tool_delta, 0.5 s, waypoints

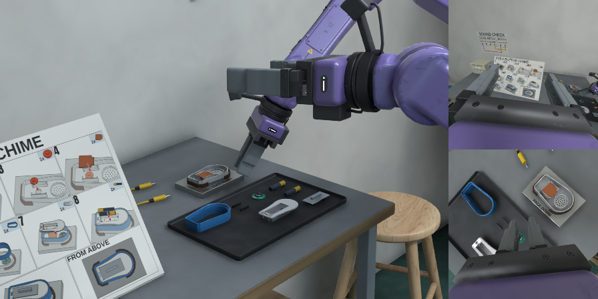R 14 615 1427, -49 87 -7, -14 0 99, 23. L 32 259 875, -85 8 52, 53 17 83, 94. Base. Camera 684, -2 37 93, 100 4 0

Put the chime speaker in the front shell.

R470478508516500472500 L500500500 B500500500
